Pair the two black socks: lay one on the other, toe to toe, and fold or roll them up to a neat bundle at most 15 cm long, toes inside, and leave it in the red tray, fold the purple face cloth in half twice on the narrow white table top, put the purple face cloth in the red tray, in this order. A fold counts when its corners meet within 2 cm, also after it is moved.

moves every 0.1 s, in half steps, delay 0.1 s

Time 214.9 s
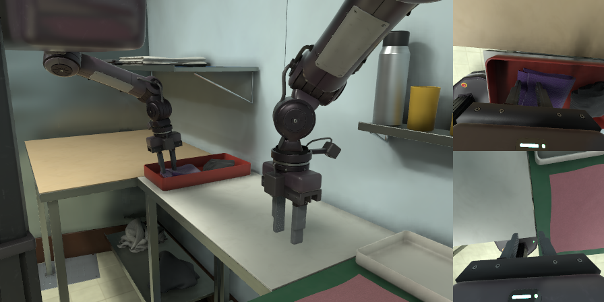C513 R527576400500600500548500413042e543472336 L448591550509599505584489552030e384494504

L500504500
hold
L499502499
hold
hold
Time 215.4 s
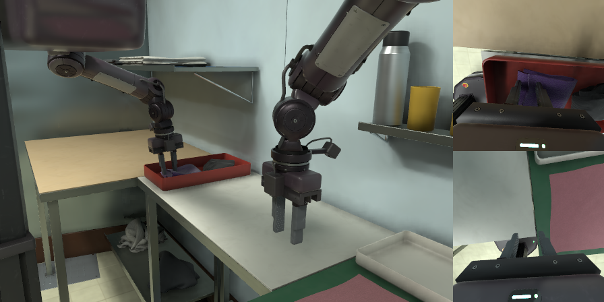C513 R527576400500600500548500413042e543472336 L448592550508600505585491553030e387495505

L499496499
L499492499
L504492501
L509494503
L509498503
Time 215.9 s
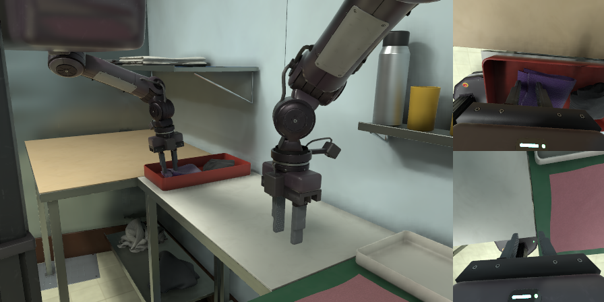C513 R527576400500600500548500413042e543472336 L449591551508600505585491553030e387495505

L504502501
L500504500
L499506499
hold
hold
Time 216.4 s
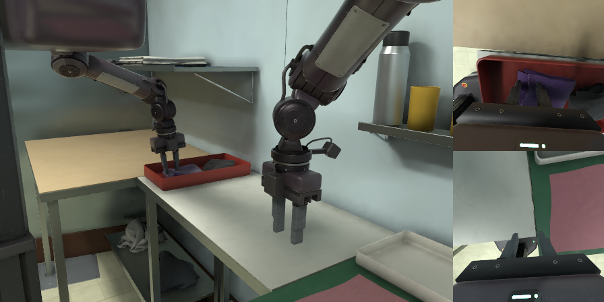C513 R527576400500600500548500413042e543472336 L450592551508600505585491553030e389495505

hold
L499500499504500493500
L499500499508500486500
L497500497510500484500
L499500499510500484500
L499500499510500487500
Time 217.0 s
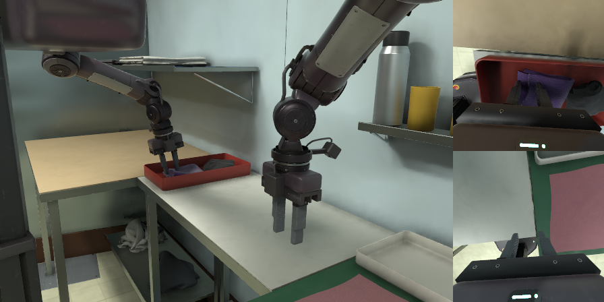C513 R527576400499600500548500413042e543472336 L450592551516598510583481552030e383495504

L499500499507500490495
L497500497505500491500
L496500496504500493490
L494502494503500494490
L493502496503500494490
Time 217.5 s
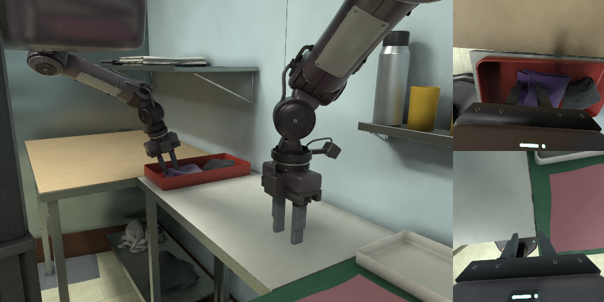C513 R527576400499600500548500413042e543472336 L450592551525596516581470550030e375494502

L496500496504500493497
L494500494504500493500
L496500496504500496500
hold
L497502497
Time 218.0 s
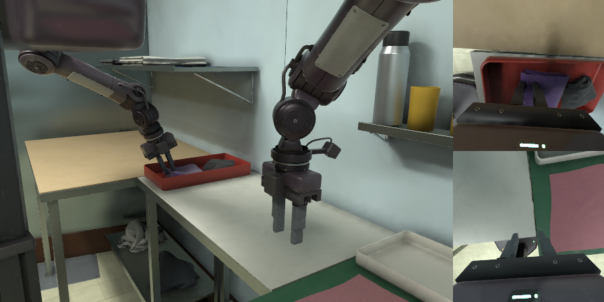C513 R527576400500600500548500413042e543472336 L449592551530593519579464549018e371493500

hold
hold
L497494497
L499488499500500500515
L499482501499500501500
L496478504497500503500
